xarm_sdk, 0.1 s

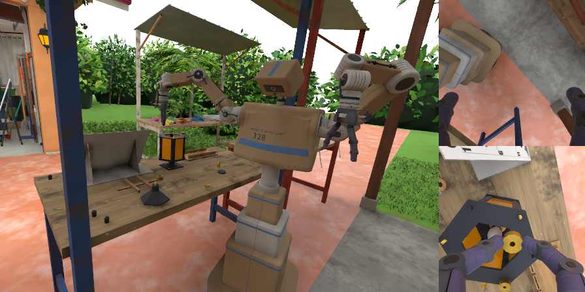R 83 -735 296, -1 0 -100, -60 -80 0, 18, tips 0 -17 146, 0 18 146. L 315 283 359, 0 0 -100, 82 57 0, 126, tips 0 75 146, 0 -74 147. Base. Camera 1135 238 515, -86 -44 -24, -47 88 9
right.set_servo_cartesian([82.9, -735.1, 296.3, 179.9, 0.4, -37.1])
right.set_gripper_position(122)
right.move_thumb(0.0, -16.9, 145.8)
right.move_index(0.0, 17.7, 146.1)
left.set_servo_cartesian([314.8, 283.0, 359.5, 179.9, 0.1, 125.0])
left.set_gripper_position(850)
left.move_thumb(0.0, 75.0, 146.2)
left.move_index(0.0, -74.0, 146.6)
base.move(0.0, 0.0, 0.0)

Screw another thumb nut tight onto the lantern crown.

right.set_servo_cartesian([74.2, -745.9, 279.0, 179.3, 0.4, -35.8])
right.set_gripper_position(25)
right.move_thumb(0.0, -4.8, 141.0)
right.move_index(0.0, 0.0, 139.2)
left.set_servo_cartesian([314.8, 283.2, 359.4, 179.9, 0.0, 125.0])
left.move_thumb(0.0, 75.0, 146.1)
base.move(-0.2, 0.0, 0.0)
